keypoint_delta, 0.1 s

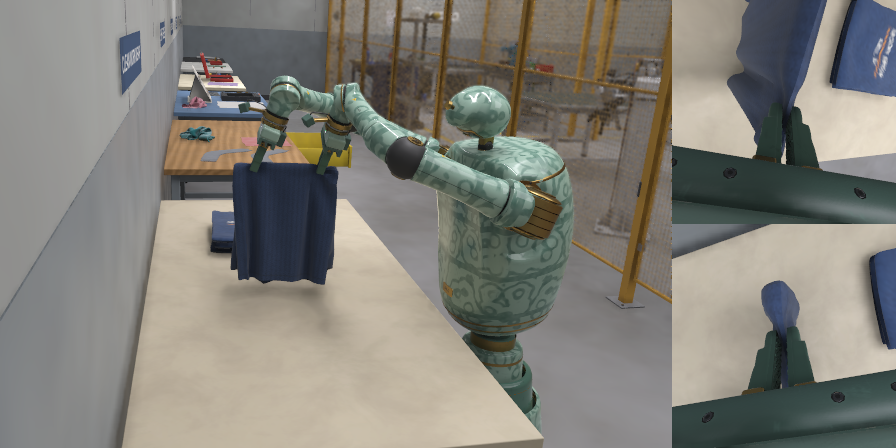R -197 383 1694, -37 93 4, -11 -9 99, 8. L -22 383 1707, -29 92 26, -10 -30 95, 6. Base. Camera 741, 2 30 95, 100 -5 0

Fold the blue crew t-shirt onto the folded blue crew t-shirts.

R495475512500500498499499507 L496476507499497504497496513 B500500500
